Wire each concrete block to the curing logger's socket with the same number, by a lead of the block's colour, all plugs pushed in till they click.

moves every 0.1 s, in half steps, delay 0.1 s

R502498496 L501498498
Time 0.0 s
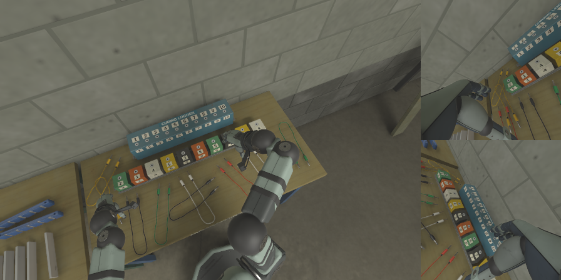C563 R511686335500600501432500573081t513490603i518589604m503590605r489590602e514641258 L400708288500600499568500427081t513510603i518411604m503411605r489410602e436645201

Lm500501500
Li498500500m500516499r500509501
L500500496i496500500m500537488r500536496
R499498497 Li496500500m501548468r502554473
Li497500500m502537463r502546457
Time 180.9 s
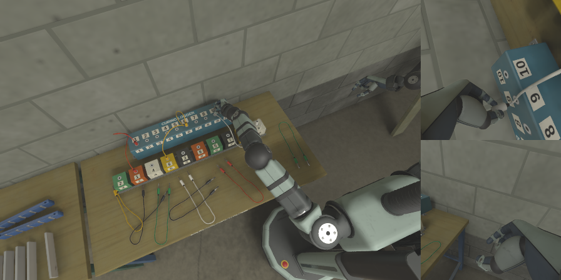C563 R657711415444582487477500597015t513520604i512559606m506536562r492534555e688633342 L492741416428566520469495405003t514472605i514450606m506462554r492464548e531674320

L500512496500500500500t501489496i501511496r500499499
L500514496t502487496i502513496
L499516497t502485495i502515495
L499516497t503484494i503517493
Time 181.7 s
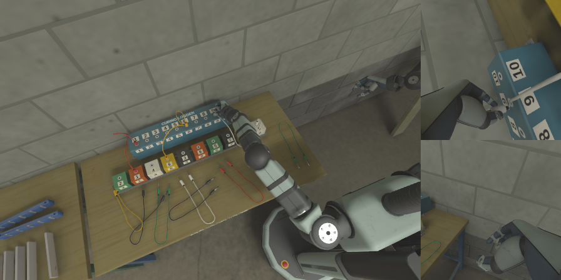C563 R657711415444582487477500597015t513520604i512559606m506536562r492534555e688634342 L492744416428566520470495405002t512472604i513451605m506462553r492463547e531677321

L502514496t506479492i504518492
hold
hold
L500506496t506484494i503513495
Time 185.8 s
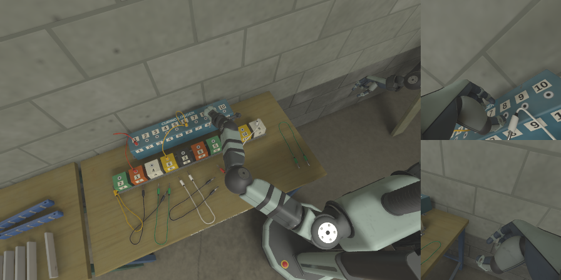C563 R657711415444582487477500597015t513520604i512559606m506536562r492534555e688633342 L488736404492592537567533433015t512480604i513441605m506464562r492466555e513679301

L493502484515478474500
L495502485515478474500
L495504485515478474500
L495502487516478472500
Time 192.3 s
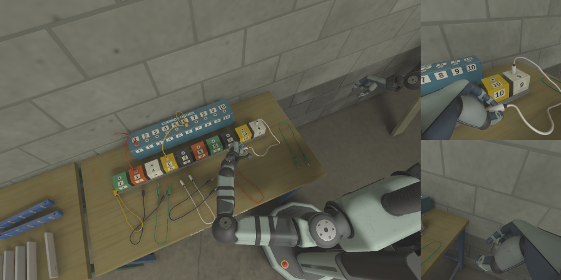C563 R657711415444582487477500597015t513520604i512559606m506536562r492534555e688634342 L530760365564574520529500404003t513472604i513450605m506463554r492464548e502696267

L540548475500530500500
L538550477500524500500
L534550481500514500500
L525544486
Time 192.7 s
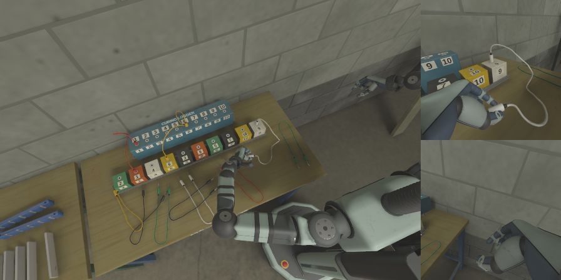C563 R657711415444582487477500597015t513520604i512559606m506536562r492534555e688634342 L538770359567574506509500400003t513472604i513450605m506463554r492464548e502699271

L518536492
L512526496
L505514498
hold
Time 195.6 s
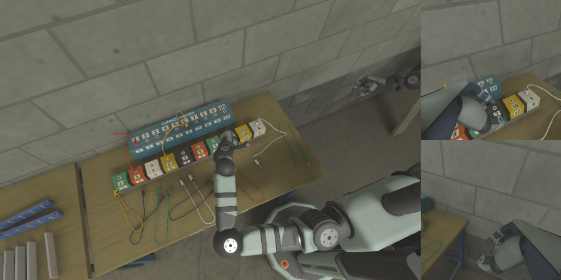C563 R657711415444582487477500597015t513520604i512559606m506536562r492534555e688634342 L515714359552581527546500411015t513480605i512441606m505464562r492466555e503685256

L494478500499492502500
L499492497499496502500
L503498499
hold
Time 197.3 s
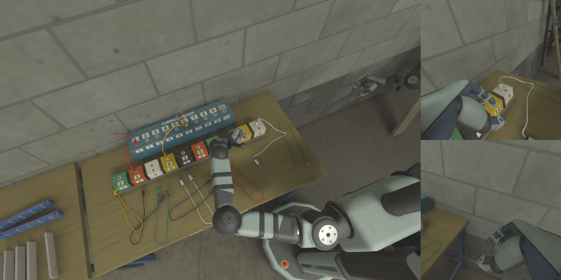C563 R657711415444582487477500597015t513520604i512559606m506536562r492534555e688634342 L527732364558581493489500401015t513480605i512441606m505464562r492466555e503684275

L526552511500538500500
L526552511500540500500
L525552508500540500500
L525552508500538500500
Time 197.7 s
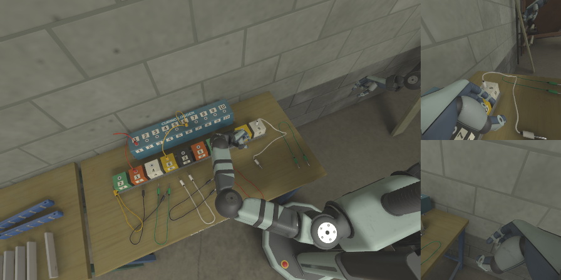C563 R657711415444582487477500597015t513520604i512559606m506536562r492534555e688634342 L532745366553581475458500409015t513480605i512441606m505464562r492466555e507685290

L525552508500538500500
L524554505500538500500
L522554505502538501500
L518552503502538501500
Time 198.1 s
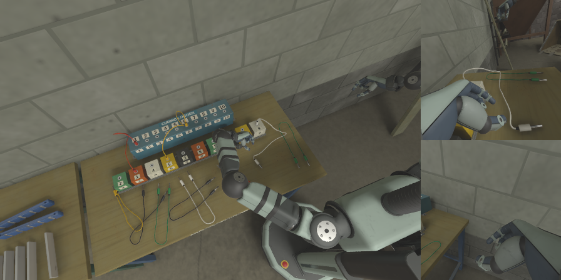C563 R657711415444582487477500597015t513520604i512559606m506536562r492534555e688634342 L536755368546581463437500422015t513480605i512441606m505464562r492466555e514688306

L517550501500538500500
L514540497500534500500
L510528497500528500500
L503514497500516500500
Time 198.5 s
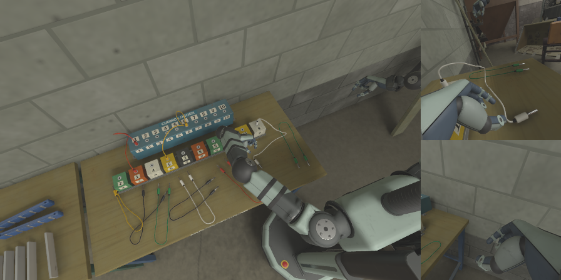C563 R657711415444582487477500597015t513520604i512559606m506536562r492534555e688633342 L539765368535581453419501441015t513480605i512441606m505464562r492466555e523693317

hold
hold
hold
hold
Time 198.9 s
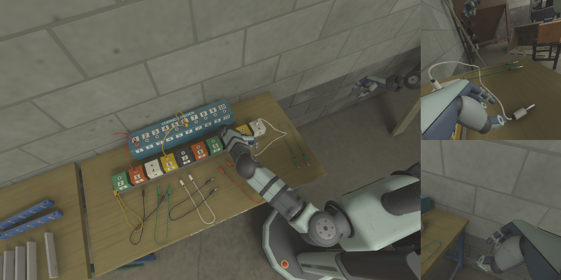C563 R657711415444582487477500597015t513520604i512559606m506536562r492534555e688633342 L539766368533581451416501446015t513480605i512441606m505464562r492466555e524694319

hold
L499500497
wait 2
L502498496
hold
L505504487
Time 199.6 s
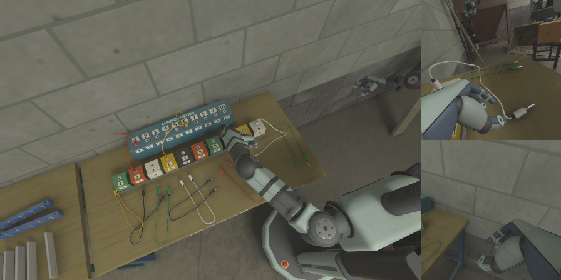C563 R657711415444582487477500597015t513520604i512559606m506536562r492534555e688633342 L539766368533581451416500445015t513480605i512441606m505464562r492466555e524694318

L514512471
L520522463
L520530463
L517536470
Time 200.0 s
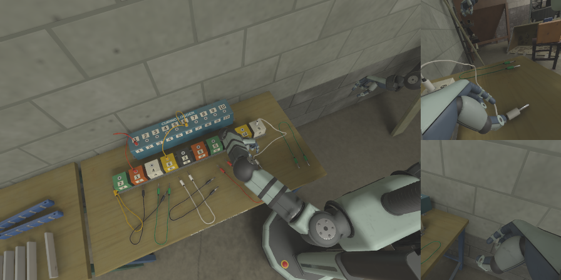C563 R657711415444582487477500597015t513520604i512559606m506536562r492534555e688633342 L542771361533581451416500445015t513480605i512441606m505464562r492466555e520693314

L512538477
L509532484
L506526490
L502516494
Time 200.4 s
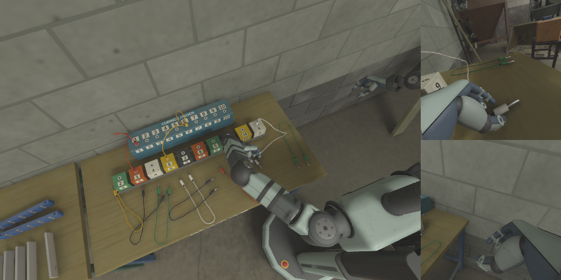C563 R657711415444582487477500597015t513520604i512559606m506536562r492534555e688634342 L544777358533581451416501445015t513480605i512441606m505464562r492466555e519696313

hold
hold
Lt498500500
hold
L502504496t498496500i500505500
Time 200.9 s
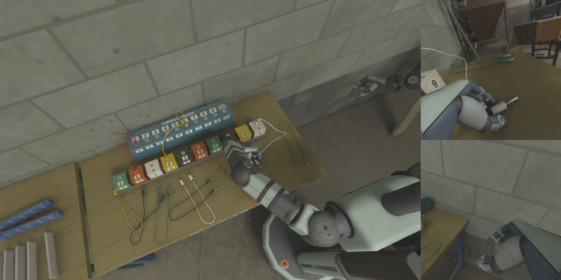C563 R657711415444582487477500597015t513520604i512559606m506536562r492534555e688634342 L544778358533581451416501445014t514480605i513442606m505464562r492466555e519697313

L502506496t498495500i500507500
Lt499495500
L500504496t499494499i501508499
Lt499494499i501509499
L498502495i501508499
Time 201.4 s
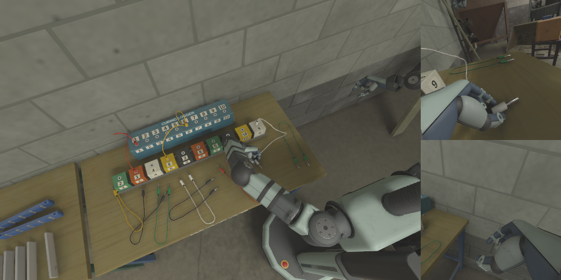C563 R657711415444582487477500597015t513520604i512559606m506536562r492534555e688634342 L544778358533581451416501445006t514475604i513449606m505464562r492466555e519697313

Lt498496500i500506500
Lt498498500i500504499
Lt499493498i501509497m500500499r500500499
Lt500487496i502514494m500500497r500500497
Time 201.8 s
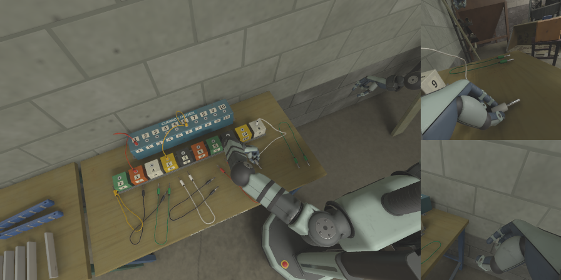C563 R657711415444582487477500597015t513520604i512559606m506536562r492534555e688634342 L544778358533581451416501445004t514474605i513452606m505464562r492466555e519697313

Lt500483494i503516493
Li503516494m500500497
Lt500484495m500500497r500500498
L501496498r500500498
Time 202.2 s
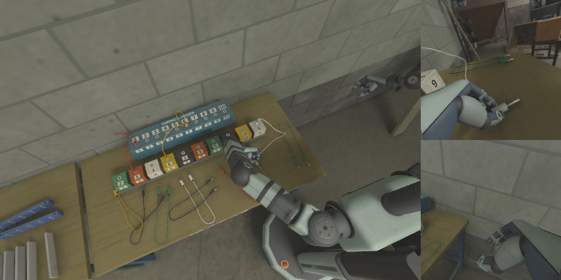C563 R657711415444582487477500597015t513520604i512559606m506536562r492534555e688634342 L544778358533581451416500445003t514473604i515453606m505464558r492466552e519697313

L501484498m500500497r500500498
L501468498t500486496i501514495r500500498
L502454496t501491497i500510496m500500497r500500498
L502438496503498503500t501492498i500509497
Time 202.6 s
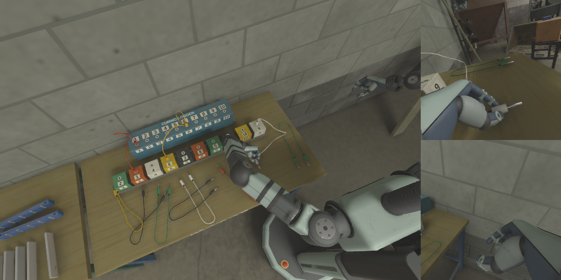C563 R657711415444582487477500597015t513520604i512559606m506536562r492534555e688634342 L544771358532581451416500445003t512474605i514453606m505464555r492466549e518693311

L502426496506498507500m500499498r500499499
L501410498511496511500e487436464
L498398499515494517500m500499500e486432455
L494390504518494520500t501489497i501511496r500499499e491430453
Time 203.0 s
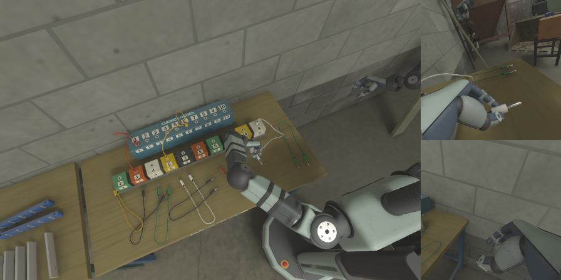C563 R657711415444582487477500597015t513520604i512559606m506536562r492534555e688634342 L544755358527587458418498443004t512474605i514453606m505463554r492465549e514679303

L493390508520494521500t502488496i502512495m500500499e498432456
L491394511520494521500t502486496i502514495e506436464
L488392514518494520500t502485495i502515494r500499499e512440470
L484394517518494520500t502483495i502516493
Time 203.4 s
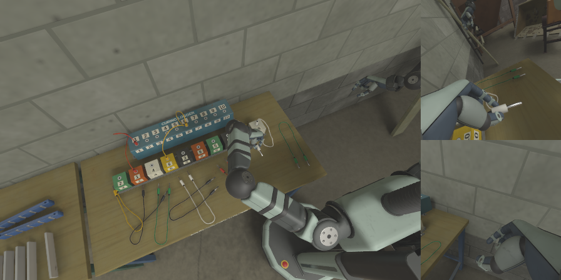C563 R657711415444582487477500597015t513520604i512559606m506536562r492534555e688633342 L541732361515595472422494438003t512474605i514453606m505463553r492464548e515665294

L482398523518494520500t502486496i502514494
L479398526518494520500t502487496i502513495
L477398525520494521500t502492498i498508497
L476398527520492521500m500500501
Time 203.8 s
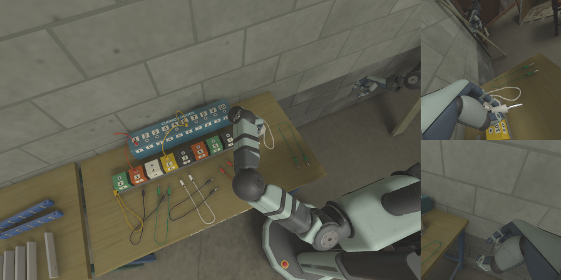C563 R657711415444582487477500597015t513520604i512559606m506536562r492534555e688634342 L536711368501599485426491434003t512474605i514453606m505463553r492464547e520653290

L478400528520492521500r500501501
L477400530520494521500
L475402529518494520500
L472404532520494521500
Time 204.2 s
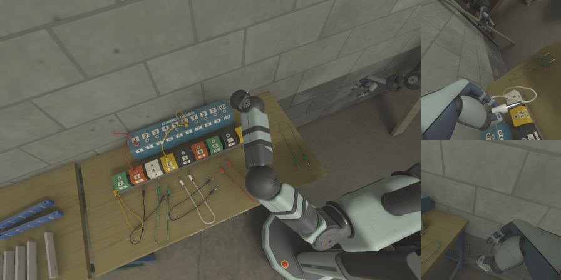C563 R657711415444582487477500597015t513520604i512559606m506536562r492534555e688634342 L529687376485599500431489428004t512474605i514453606m505463554r492465548e530644290

L468408537520492521500
L460418546520492521500
L452432558520492521500
L444462568520494521500t501491498m500500501
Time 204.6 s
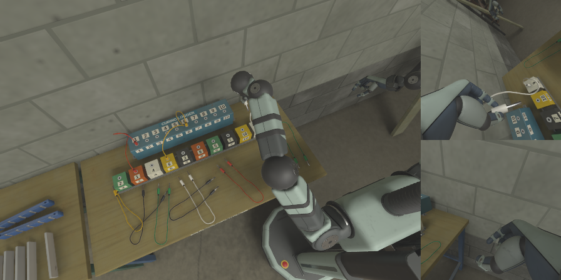C563 R657711415444582487477500597015t513520604i512559606m506536562r492534555e688634342 L520671387469594513437490423004t512474605i514453606m505463554r492465548e540640298

L438498572520494521500t501489497i501511496
L438532567520492521500t502487496i502512495m500500499r500499499
L444560557520492521500t502486496i502513495
L451578547521492522500t503484495i503515494
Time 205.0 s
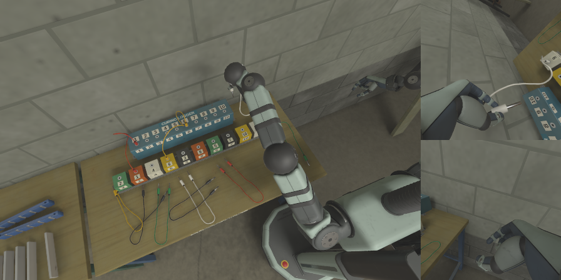C563 R657711416444582487477500597015t513520604i512559606m506536562r492534555e688634342 L508678401456587522441491419003t512474605i514453606m505463553r492464547e539647307

L461588538521494522500t502483494i502516493e453538498
L467594532520494521500e451542497
L468600530520492521500t502486496i501514495
L472602527521492522500t503491498i502509497
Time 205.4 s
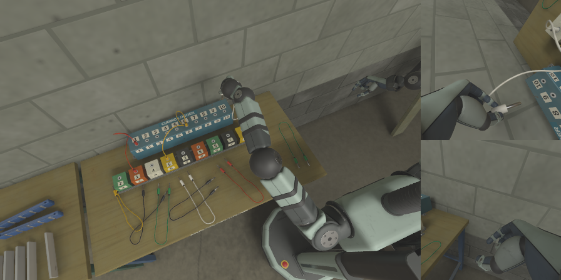C563 R657711415444582487477500597015t513520604i512559606m506536562r492534555e688633342 L500697409442576531447493416003t511473605i513453606m505463553r492464547e529654306

L475602524520494521500t502491498
L478602521520494521500m500500501
L479602520520492521500t501491498i501509497r500501501
L483600515517494518500t501490497i501510497
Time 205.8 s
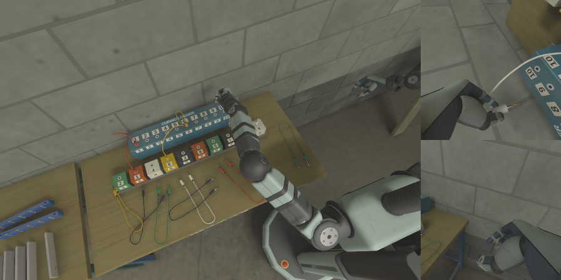C563 R657711415444582487477500597015t513520604i512559606m506536562r492534555e688633342 L494721415429560537452498412004t512474605i514453606m505463554r492464548e524664308

L488592508513496512500i501509497
L494576504508498507500e492554520
L497556501
L499534497
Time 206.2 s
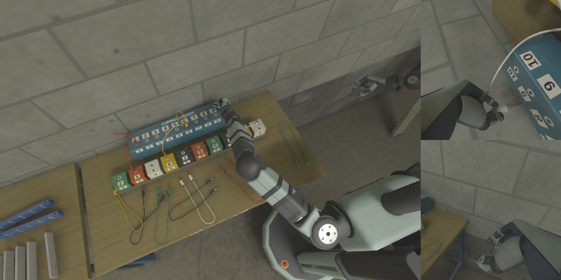C563 R657711415444582487477500597015t513520604i512559606m506536562r492534555e688634342 L493735416426555539453500412004t512474605i514453606m505463554r492465548e522674312

hold
hold
hold
L501498498
L501498498503500499500
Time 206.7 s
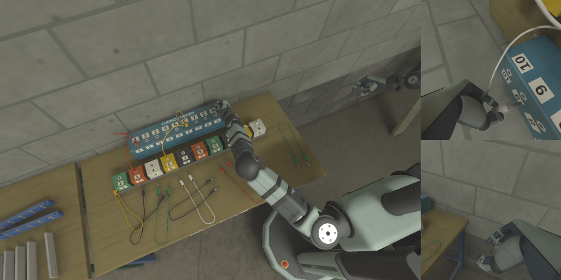C563 R657711415444582487477500597015t513520604i512559606m506536562r492534555e688634342 L493737416426555539453500412004t512474605i514453606m505463554r492465548e522675312

L501500498507500492500
L499500497512500487500
L500502496515500485500
L500502496515500485500
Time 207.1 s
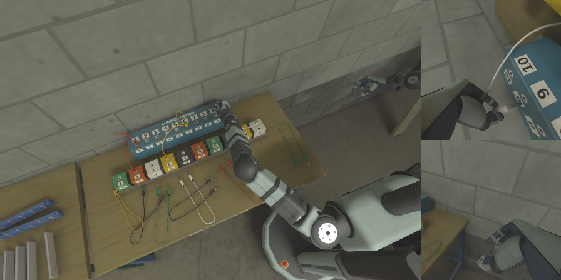C563 R657711415444582487477500597015t513520604i512559606m506536562r492534555e688634342 L493738416430557543454510412004t512474605i514453606m505463554r492465548e520677310

L500502496509500489500
hold
hold
hold
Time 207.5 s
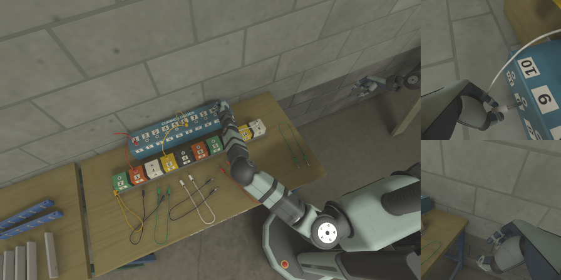C563 R657711415444582487477500597015t513520604i512559606m506536562r492534555e688634342 L493738416433559545454516412004t512474605i514453606m505463554r492465548e518678309

hold
L502500496
L502502496502500501500
L500506496
L500510496
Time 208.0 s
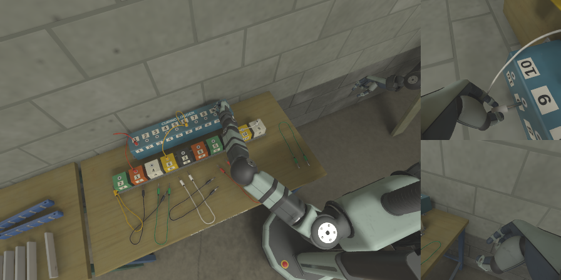C563 R657711415444582487477500597015t513520604i512559606m506536562r492534555e688634342 L493739415433558546454516413004t512474605i514453606m505463554r492465548e518679309

L501508498
L501506498
hold
hold
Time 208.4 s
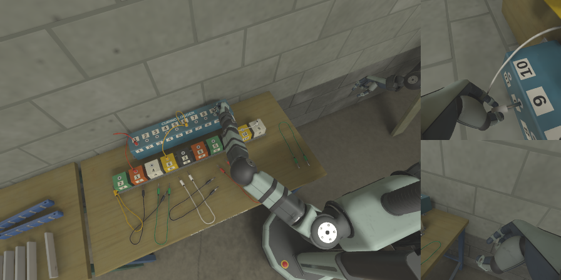C563 R657711415444582487477500597015t513520604i512559606m506536562r492534555e688634342 L493741415433558546454516413004t512474605i514453606m505463554r492465548e518680309

hold
L501500498498500499500t502489497i502511496
L500504500494500498500r500499499
L500508500i501512496m500500499
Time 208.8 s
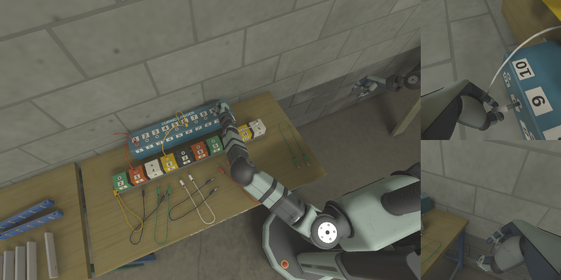C563 R657711415444582487477500597015t513520604i512559606m506536562r492534555e688634342 L493741415433559545454516412004t512474605i514453606m505463554r492465548e519680310

L501510498
L501512498
L501512498
L502514496t502487496i502513495
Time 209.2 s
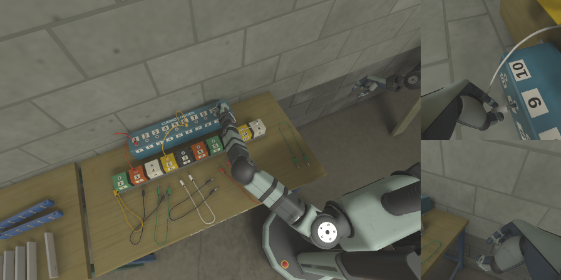C563 R657711415444582487477500597015t513520604i512559606m506536562r492534555e688633342 L493743416433560545455515412003t511474605i513453606m505463553r492464547e519681311

L500518496t503486496i503515494
L499518497t503484495i503517493
L499516497t503482494i503518492
Lt504480493i502520491
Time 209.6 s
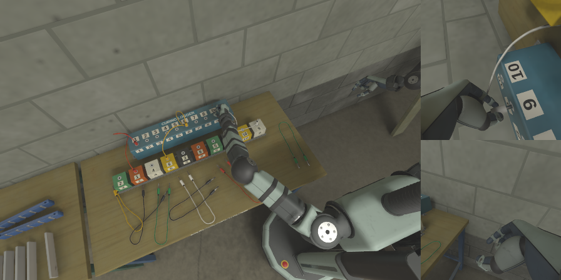C563 R657711415444582487477500597015t513520604i512559606m506536562r492534555e688634342 L493745416433560545455515412002t510473604i516454606m505463553r492464547e519682311

Lt505478492i501521490
hold
L498510495
hold
hold
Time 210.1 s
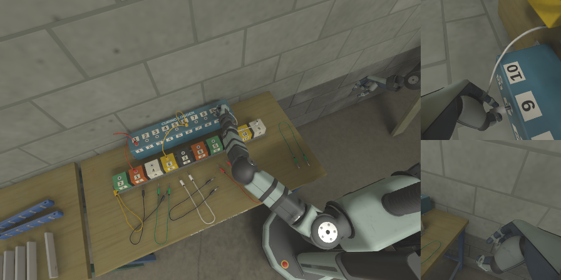C563 R657711415444582487477500597015t513520604i512559606m506536562r492534555e688634342 L493745416433560545454515412002t508473604i514454606m505463553r492464547e519683311

L497504497t506484495i502514494m500500502r500501502
L497500497t505495499i500502498m500501506r500501504
L497500497t504502500i499493499m500502507r500503506
L499498497497500501500t503503500i497492499m500501507r500502506
L498488499490500503500t503503500i498493499m500499507r500501504
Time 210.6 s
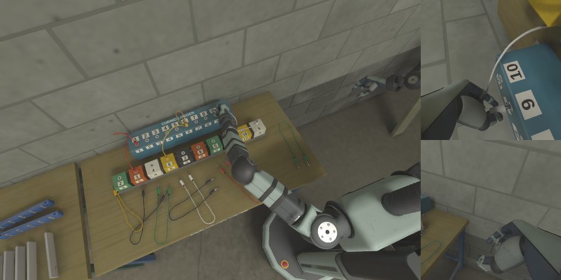C563 R657711415444582487477500597015t513520604i512559606m506536562r492534555e688634342 L493745415433560544454513412006t512475604i514448605m505464561r492467554e519682311

L497476501484500502500i498494500r500500503
L497470501481500503500i498496500
L497472501481500503500t500498500m500499500
Lt500495500i500503500m500500499
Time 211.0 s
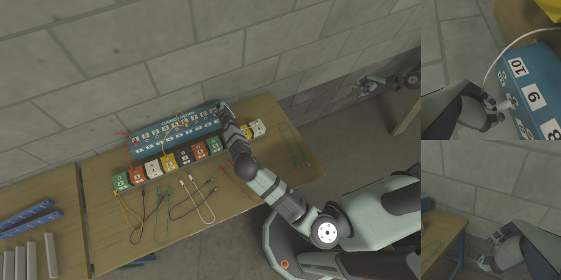C563 R657711415444582487477500597015t513520604i512559606m506536562r492534555e688634342 L492741416432564536454502411010t513476604i512444605m505463564r492466556e522677313

L500494500496500500500m500500498
Lt500496500
Lt500496500i501503500
hold
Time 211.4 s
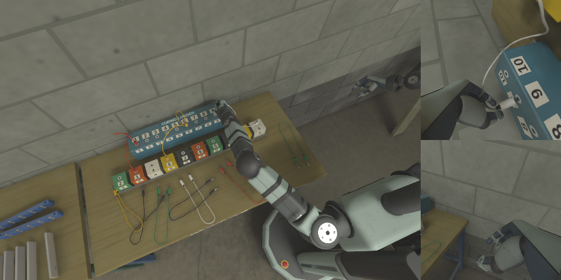C563 R657711415444582487477500597015t513520604i512559606m506536562r492534555e688634342 L492740416432564535454500411002t513470604i513448605m505463562r492466556e523677314

Lt499496500i500503500
Lt500501500i500503501
L501502498t500501500
L502510496i500504500
L502522496i500507500e497520501
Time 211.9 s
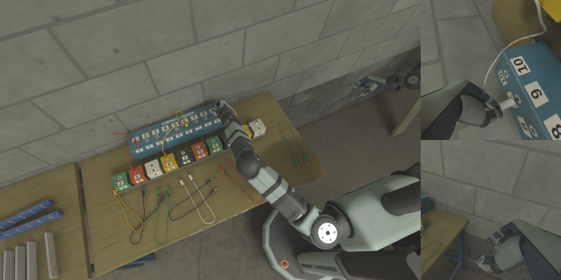C563 R657711415444582487477500597015t513520604i512559606m506536562r492534555e688633342 L492741416432564535454500411001t512471605i513451606m505463562r492466556e523677314

L500528494
L499536491t503491498i501509497r500500499
L499544491t506482494i503518492m500500497r500500498
L499550491t509475491i505524488r500500497
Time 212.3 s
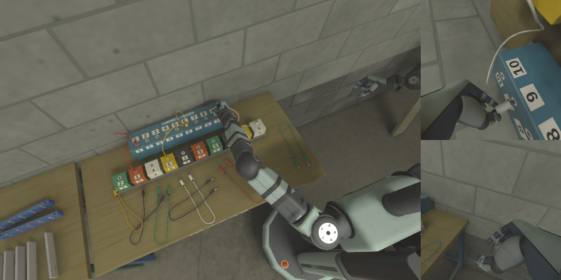C563 R657711415444582487477500597015t513520604i512559606m506536562r492534555e688634342 L492744416432563536454501411001t505471604i513452606m505463562r492466555e522680314

L499546493
L498542488m500500497r500500498
L496542488r500500498
L496538490m500500497r500500498
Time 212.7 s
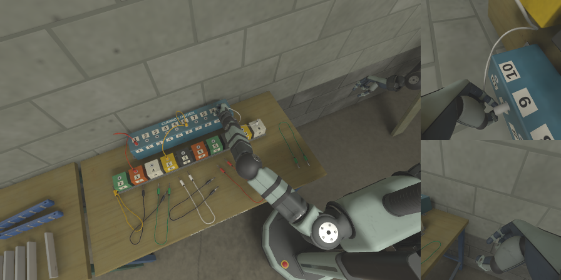C563 R658711415444582487477500597015t513520604i512559606m506536562r492534555e688634343 L493747416431563537454502411000t501468603i513453606m505463558r492466552e522682315

L494524493
L493506497m500500498r500500498
L493492497
L494480500m500500498r500500498
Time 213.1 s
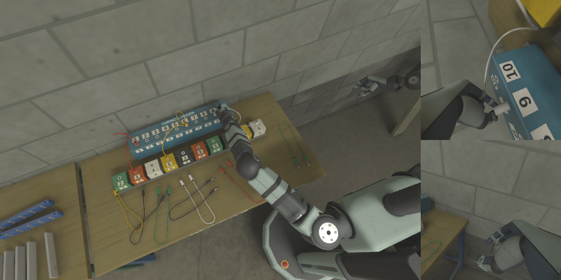C563 R657711416444582487477500597015t513520604i512559606m506536562r492534555e688634343 L492746416432564536454501411000t504469603i514454606m505462556r492466550e523681315

L494480498
hold
Li504521490m500500498r500499499
hold
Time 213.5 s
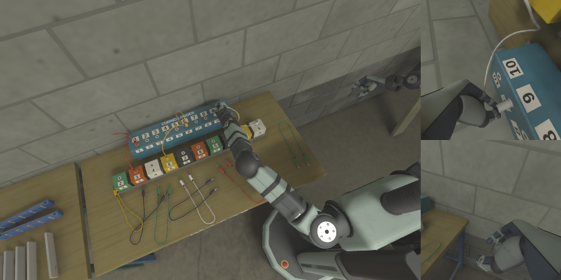C563 R657711416444582487477500597015t513520604i512559606m506536562r492534555e688633342 L491745416432565535454500411000t509468604i514454605m505462555r492466549e523679315

hold
L508496497m500500499r500499499
Lt502487494i502513494m500501500r500499500
Lt501500499i500499499m500501504r500501504
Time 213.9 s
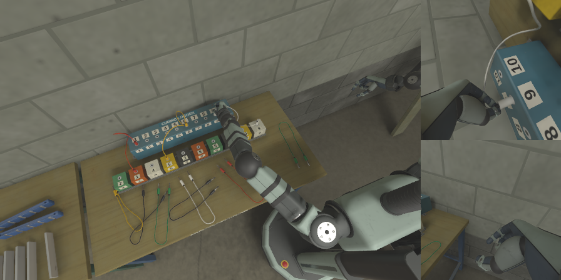C563 R656711415444582487477500597015t513520604i512559606m506536562r492534555e688633342 L491744416432564535454500411000t513464603i515458604m505462553r492465548e523679315

L508498497t500513501i498487501m500500506r500502506
Lt499516501i496484501m500501507r500502506
L510498496t500516501i497483501m500500506r500500505
L519486490t500508500i498485500m500500503
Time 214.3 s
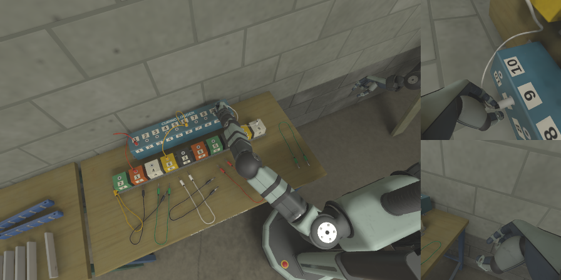C563 R657711415444582487477500597015t513520604i512559606m506536562r492534555e688633342 L491743416432564535454500411011t513478604i513446605m506463561r492467554e523679314

L536474487i498488499m499500503
L557470478i499491499e495468481
L569476470498500499500t500499500i499495500m500500501
L575482466492504493500i500499500m500500499
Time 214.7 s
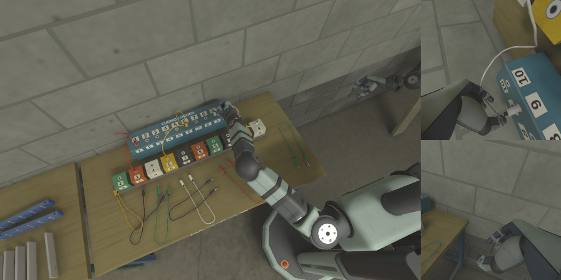C563 R657711415444582487477500597015t513520604i512559606m506536562r492534555e688633342 L501739412432565535454500411019t513481604i512435604m505463564r492466556e522672310

L575488466482508486500i500503501
L575496466475512481500i501506501
L572498467472514478500i501506500
L571500469470514477500i501505500
